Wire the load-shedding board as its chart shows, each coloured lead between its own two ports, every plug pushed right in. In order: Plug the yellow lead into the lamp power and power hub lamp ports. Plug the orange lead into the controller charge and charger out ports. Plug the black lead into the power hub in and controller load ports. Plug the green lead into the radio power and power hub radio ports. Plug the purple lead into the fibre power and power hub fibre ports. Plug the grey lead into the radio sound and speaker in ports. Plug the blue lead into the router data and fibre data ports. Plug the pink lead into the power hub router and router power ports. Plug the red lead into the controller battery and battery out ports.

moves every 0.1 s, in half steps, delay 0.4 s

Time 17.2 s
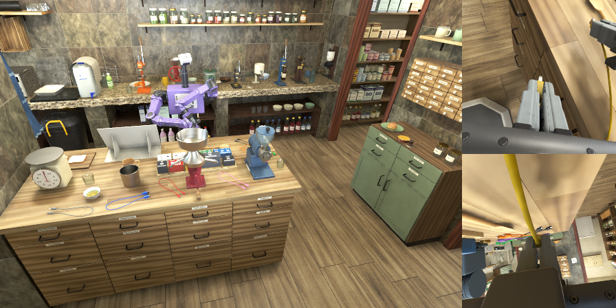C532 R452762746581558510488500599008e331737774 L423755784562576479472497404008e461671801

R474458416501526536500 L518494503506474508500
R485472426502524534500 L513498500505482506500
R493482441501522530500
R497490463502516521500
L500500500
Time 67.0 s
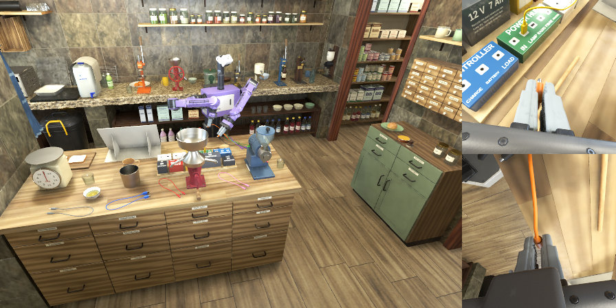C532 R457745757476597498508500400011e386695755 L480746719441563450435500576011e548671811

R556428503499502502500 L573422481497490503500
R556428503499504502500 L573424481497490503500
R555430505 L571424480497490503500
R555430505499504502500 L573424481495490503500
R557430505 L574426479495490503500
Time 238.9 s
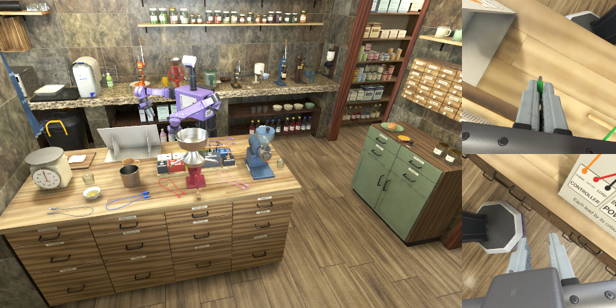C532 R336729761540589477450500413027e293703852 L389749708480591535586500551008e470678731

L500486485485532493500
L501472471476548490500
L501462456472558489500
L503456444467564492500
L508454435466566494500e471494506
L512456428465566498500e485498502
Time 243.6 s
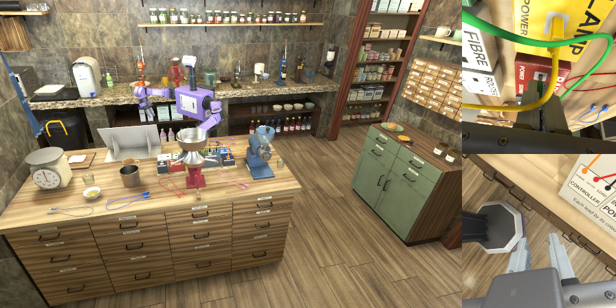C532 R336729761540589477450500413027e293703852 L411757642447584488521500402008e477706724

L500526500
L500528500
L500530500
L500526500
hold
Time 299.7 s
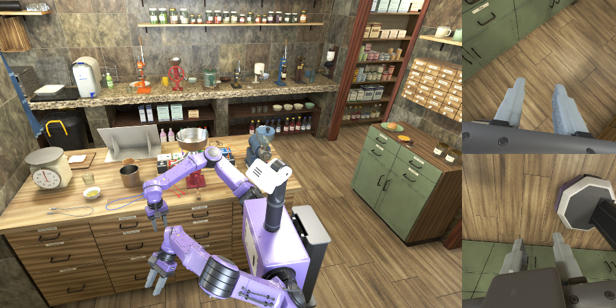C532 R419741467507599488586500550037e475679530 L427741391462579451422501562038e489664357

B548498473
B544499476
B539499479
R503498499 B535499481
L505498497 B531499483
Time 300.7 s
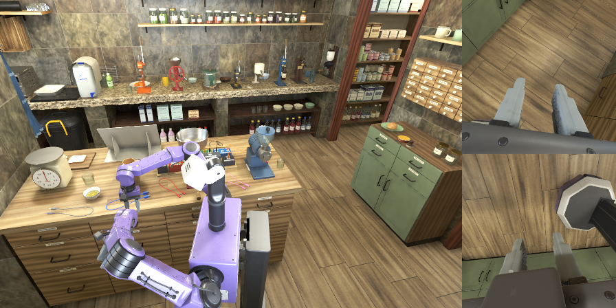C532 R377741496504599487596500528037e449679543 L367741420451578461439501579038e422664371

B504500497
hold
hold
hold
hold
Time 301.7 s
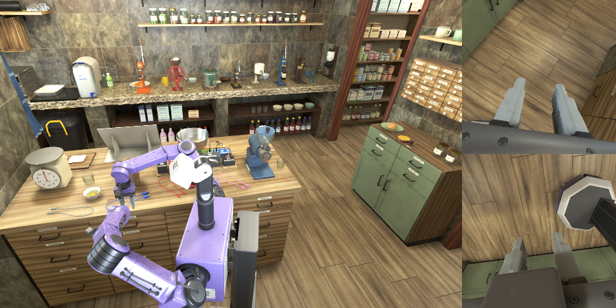C532 R370741500503599487597500525037e443679545 L358741425450578463441501581038e412664374

B501500499
B507500497
B516500493
B525500490
B533500486
B542500483
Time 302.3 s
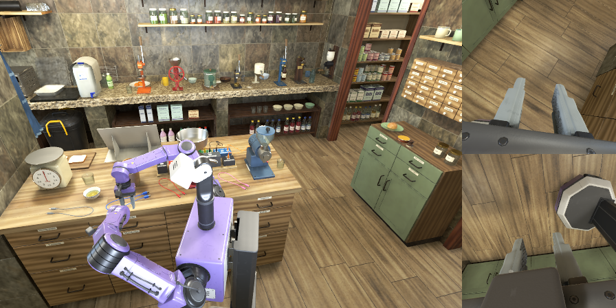C532 R370741501503599487597500525037e443679545 L358741426450578463442501581038e411664374

B550499478
B556499474
L497502503 B560499471
R499502504 B564498469
B568498466
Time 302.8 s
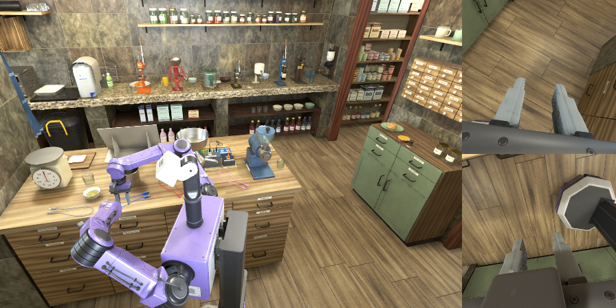C532 R361741508502599487598500521037e435679549 L346741433448578466445501584038e394664380

B570498467
L499500502 B570498467
B569498466
B567498467
B563498469
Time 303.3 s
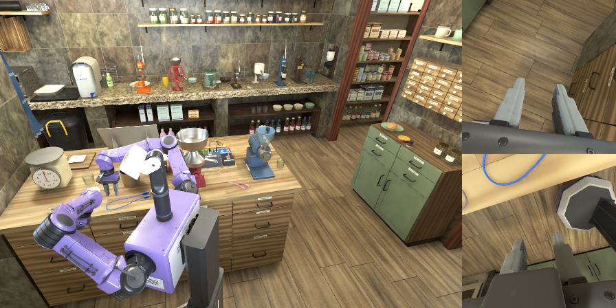C532 R337741529501599486600500509037e416679561 L312741457445578472456501590038e357664397

B559498472
B553499475
B546499478
L503498497 B539499481
B531499485
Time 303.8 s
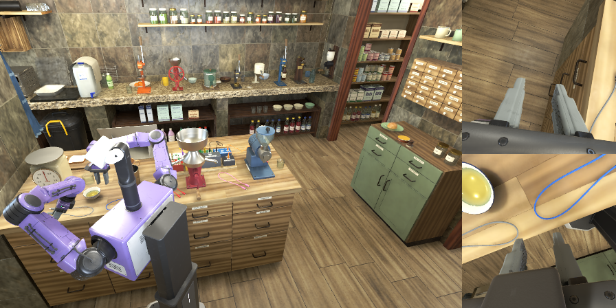C532 R314741554499599486600500496037e397679575 L280741485442579479467501594038e318664420

R503498497 B522500490
B512500495
hold
hold
hold
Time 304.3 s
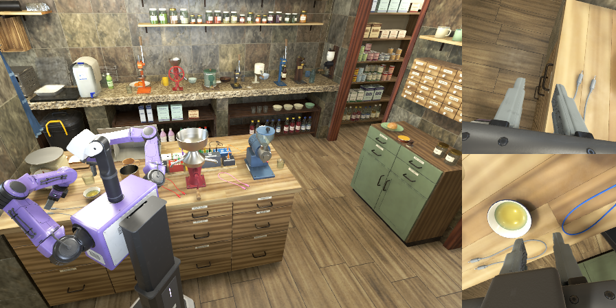C532 R301742571498599486599500488037e386679586 L262741506440579484475501597038e294664438

hold
L497502501
R497500501
hold
hold
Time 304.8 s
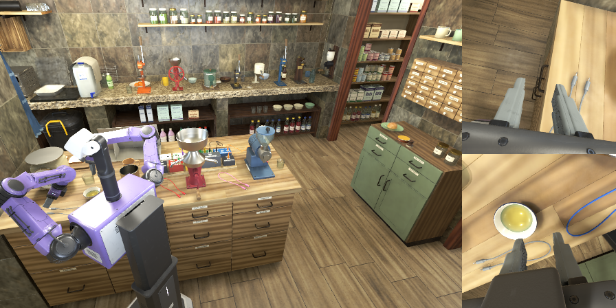C532 R299741572498599487599500488037e383679587 L260741507440578484475501597038e291664440

hold
hold
hold
R496502501508514502500 L509478486499504502500
R489506501515528505500 L518458470500510506500
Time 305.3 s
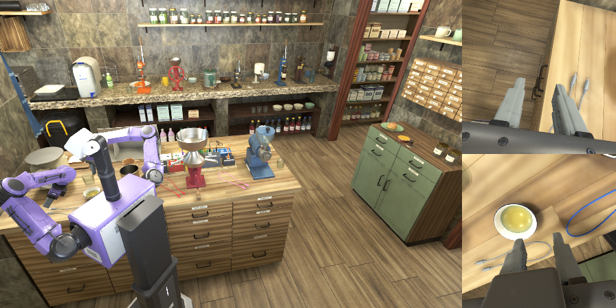C532 R299741573498599487599500488037e384679587 L260741508440578484476501597038e291664440

R475514499524546512500 L517444445498516512500
R462522494528558517500 L506452428499520516500e505468411
R446528492526564525500 L475496432497522516500
R433532485521566532500 L445546449498520514500
R424534481515564538500 L427586473498518512500
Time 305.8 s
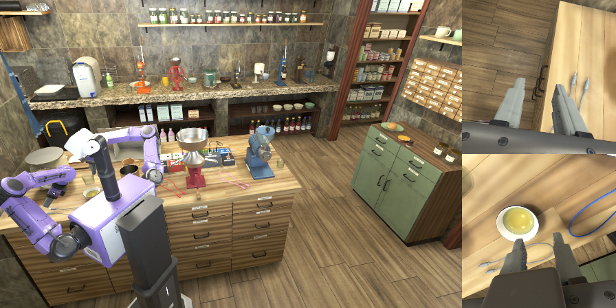C532 R299742573496599490598502482037e384679587 L261739506439578485478501597038e292662437

R421536477510560541500 L423602493499514510500e449556503
R424534470501554542500 L434598504500512508500e451558516
R425530464496548545500 L443586507500510508500e458556520
R426528460490544545500 L458566508500510506500
R426528456484540545500 L470548508500508506500
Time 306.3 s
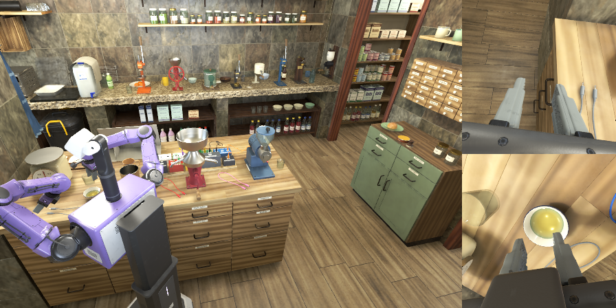C532 R288747571481597512580523444037e379678585 L256739495430571494491500600038e289661424

R426526454478536543500 L484528505
R426524450472534544500
R427522446468532542500 L497504501
R428520442462530542500
R428520436456526541500
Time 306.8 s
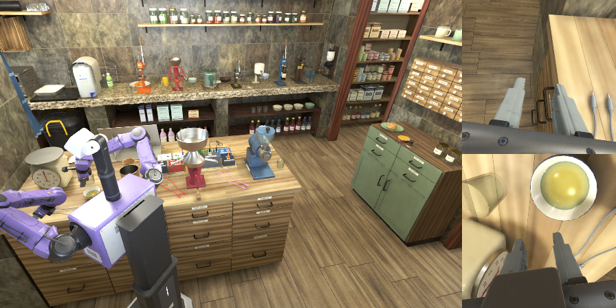C532 R273753565459589520546540421037e370681583 L244756496426567499499500600038e281671428

R429518434452524540500
R436522430449522536500
R445526428449518530500
R467536437462512522500
R488544452
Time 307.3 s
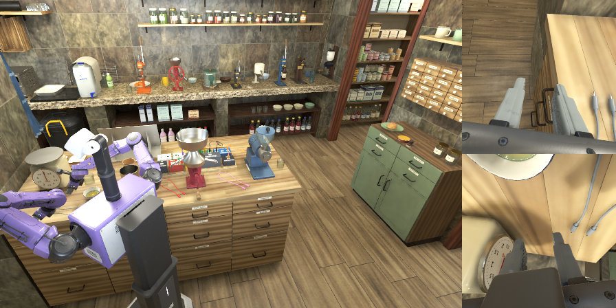C532 R258758554438577513516528405037e363690583 L243758496425566500500500600038e280672428

R503544471
R509536484
R508522494
hold
hold
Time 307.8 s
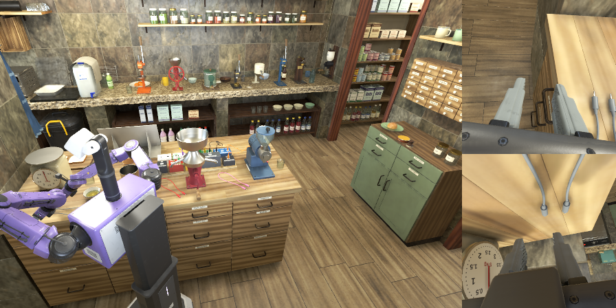C532 R248764541425567500501501400037e357702583 L243758496425566500500500600038e280672428

hold
hold
R484510499500500508490
R469520499499500516500
R459528496500500519500
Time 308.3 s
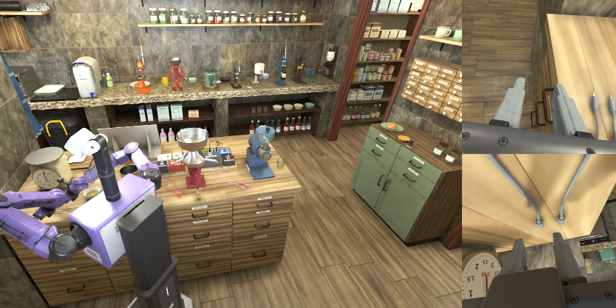C532 R249769539425566499501500400037e357706583 L243758496425566500500500600038e280672428

R461528498500500519500
R465524498500500515500
R469522499498500512500
R475520499500500508500
R482522498
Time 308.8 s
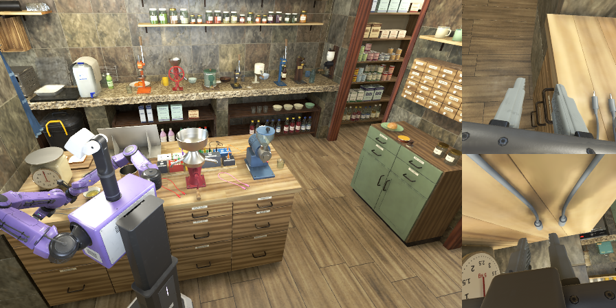C532 R244772538420560499501500400027e355710582 L243758496425566500500500600038e280672428

R486520498
R490518499
R494512500
hold
hold
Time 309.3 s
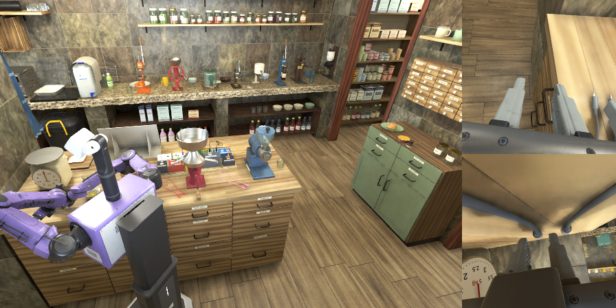C532 R239777538416555499501500400027e352717580 L243758496425566500500500600038e280672428

R500504500500500500472
hold
hold
hold
hold
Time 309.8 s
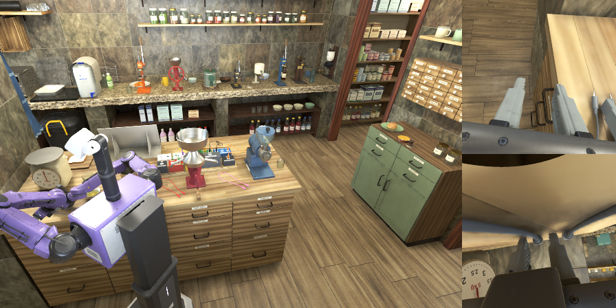C532 R238778538416554499501500400027e351719579 L244757496425566500500500600038e280672428

hold
R500492500
R501478503
R506452508
R514432521 L501500504499500502500
R534432552501498498500 L506500529500500508500
R553448586500494494500 L511502560500500515500
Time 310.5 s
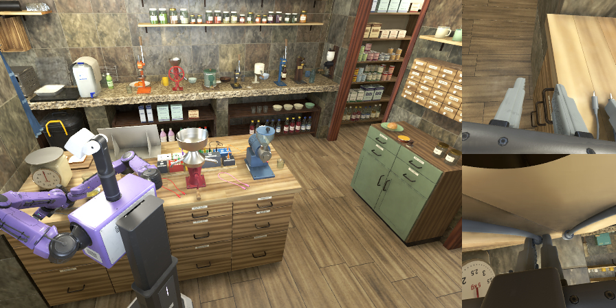C532 R238778538416554499501500400010e351719579 L243758496425566500500500600038e280672428

R565472613500492492500 L524508598500498519500e525522606
R566488623499492491500 L537512623500498519500e534536626
R558500617499492489500 L546520634500500515500e541550630
R546504600499490489500 L544528629500500513500e546558621
R531506575501492490500 L525538600e533562594
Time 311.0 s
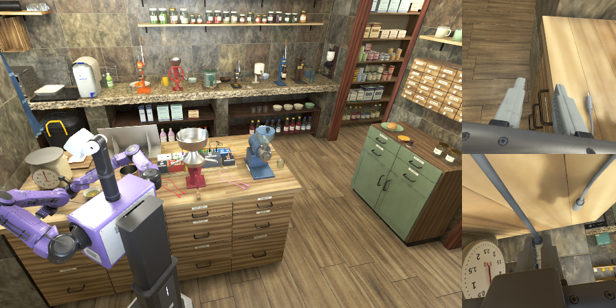C532 R244767547417556498503501400010e358710584 L244758501422563499499500600038e281673433

R518504550500494492500 L504546566
R508502528 L489542536
L484534516
L488522505
hold
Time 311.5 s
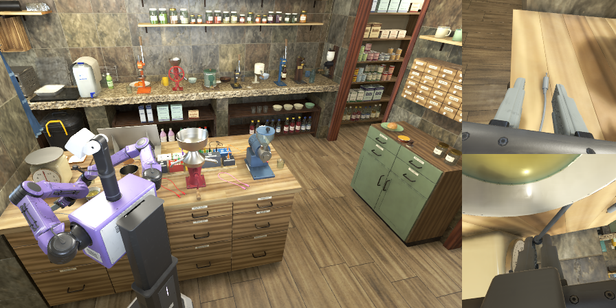C532 R254767568421561493509500400010e372702591 L251763526417555498498501600038e289682458

hold
hold
hold
hold
hold
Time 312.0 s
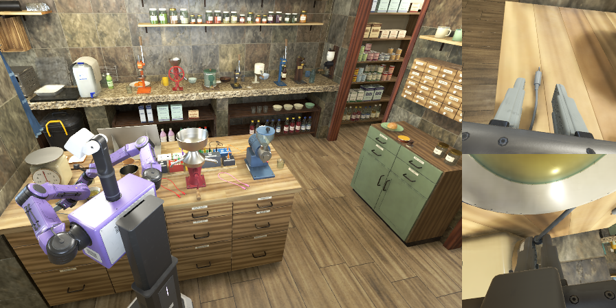C532 R254767570422562492510500400010e373699591 L249769529416555498498500600038e290689462

L484510499500500500490
L466520500
L456528499
L456528499501502503500
L463526499e487528496
L469522499
L477520499
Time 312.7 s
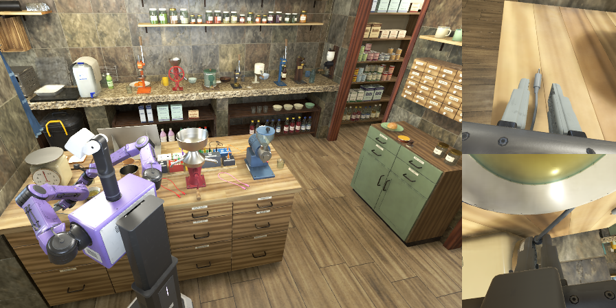C532 R255767570422562492510500400010e373699591 L246771529416555498498500600028e289690462

L484520499500500500500
L487520500
L491518501
hold
L498506499
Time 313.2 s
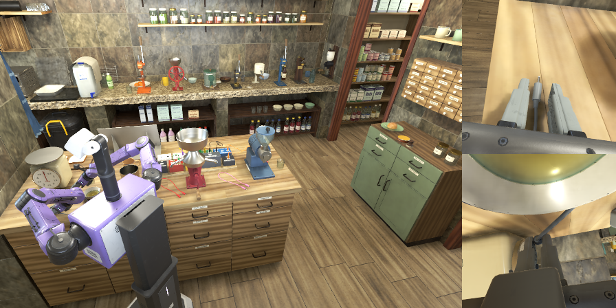C532 R255767570422562492510500400010e373699591 L239776529416554499499500600028e287695462

hold
L498504499501500498472
hold
L498504499
hold
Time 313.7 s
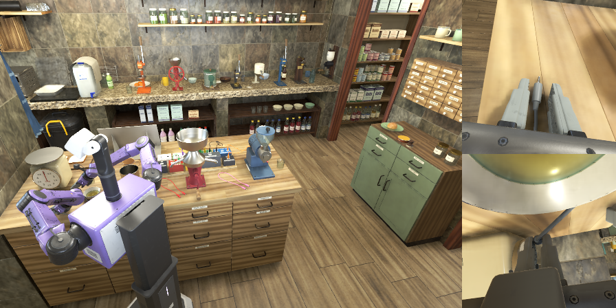C532 R255767570422562492510500400010e373699591 L238778529416554499499500600028e287698463

L498504499500500500500
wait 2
R501492498500500492500 L498492499
R504478499503500482500 L496478499
R510456495505502472500e489448482 L495452496
R518438491505504464500 L492426493e493456475
R523422480504504459500 L484396484499500497500e490438459
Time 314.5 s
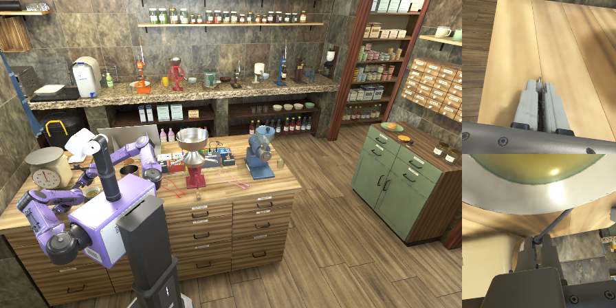C532 R255767570422562492510500400010e373699591 L238778529416554499499500600011e287698463

R525414472504504455500 L477376474499498496500e488426444
R525416460502504453500 L473372460500498485500e483422426
R524420449503504451500 L475376446500496475500e481426408
R525426441503504449500 L486390431501494465500e478434395
R527430433503504449500 L502402419501494456500e482444390
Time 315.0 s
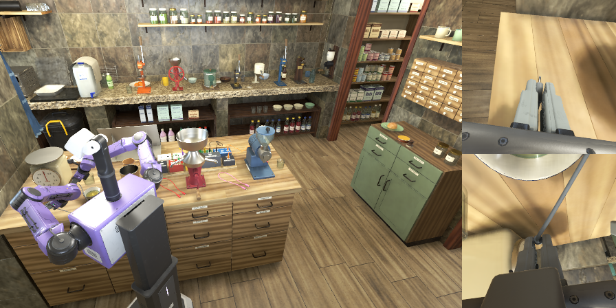C532 R257757569437577496507500400010e371690587 L236765527416555499499500600011e286691459

R533436429503504449500 L524420411502494453500e485454386
R537440428503506451500 L541438408502494448500e489464388
R545442428502506453500 L558458407502492446500e494474393
R551442430502506454500 L571476407502492446500e496482400
R558444434501504456500 L584496413504492447500e498492407
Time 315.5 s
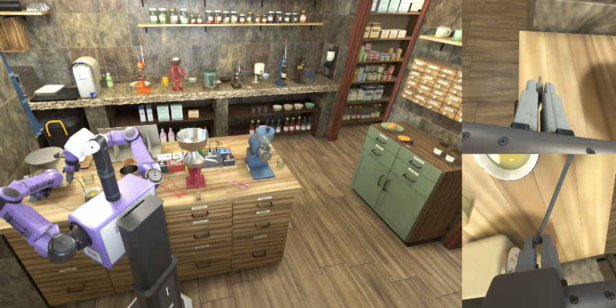C532 R262741558467594499505500400010e363677577 L233742515429570497496500600011e282676441

R561444437500504458500 L590510419503492449500e498500413
R561450446500504460500 L591524430502492453500e496508425
R556454455501504465500 L585532443504494455500
R549464465500504466500 L573534456502494459500
R540470473499504470500 L558530468503496463500
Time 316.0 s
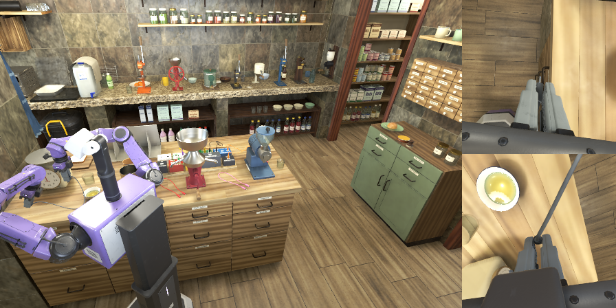C532 R272730544498600500502501400010e355668563 L245735496458591497492499600011e280670418

R526482483500504479500 L538520480502496473500
R513490492500502487500
hold
hold
hold
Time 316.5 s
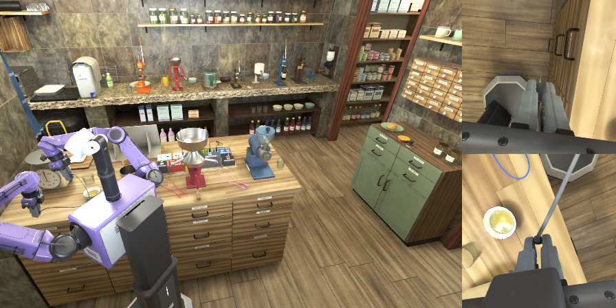C532 R282721536521598500499500400010e353664554 L260741486486599499488500599011e279673406

hold
B497500496
B487500484
B474501467
R510496501 L510496501 B462502451
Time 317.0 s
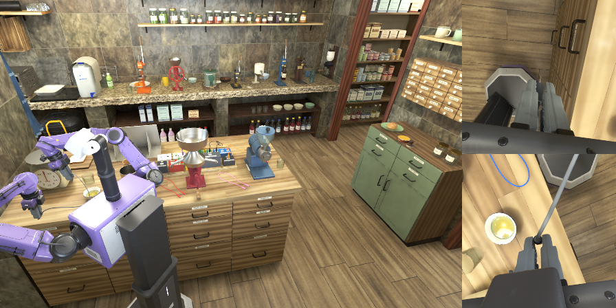C532 R283721535525597500499500400010e352664552 L262742486490599499487500599011e279674404

R516494501 B454502440
B449503435
B448503434
B452503440
B461502451
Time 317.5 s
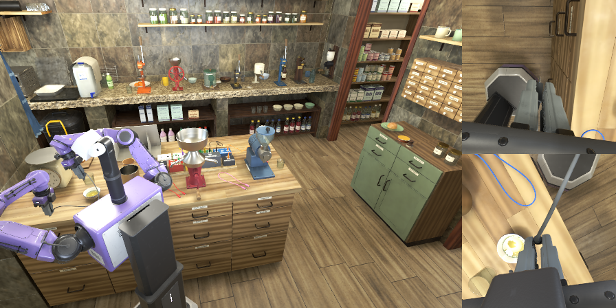C532 R302721540525597497487500401010e369664550 L275742493490600500498500600011e283674409

B472501465
B485500482
R491504503 B497500491
R489504503 L491504501 B506500485
R492504504 B513500470
